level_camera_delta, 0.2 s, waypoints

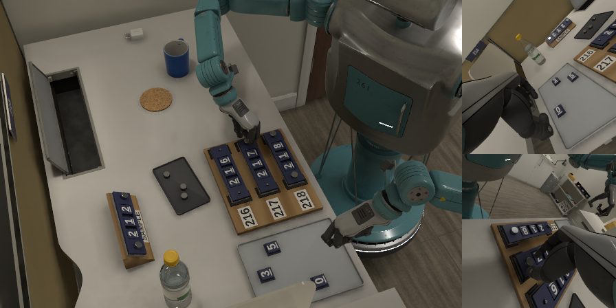R 43 1168 970, 0 100 0, 75 0 -66, 14, tips 15 27 124, 15 67 126, 7 45 64. L 256 1069 592, 0 100 0, 95 0 33, 22, tips 16 -21 107, 16 -73 108, 7 -44 74. Base. Camera 1228, 0 79 62, 100 0 0

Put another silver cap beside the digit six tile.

R463493485500511500504t500497500i500504500m499500506 L500500500500500500500t500500500i500501500m500500499 B500500500
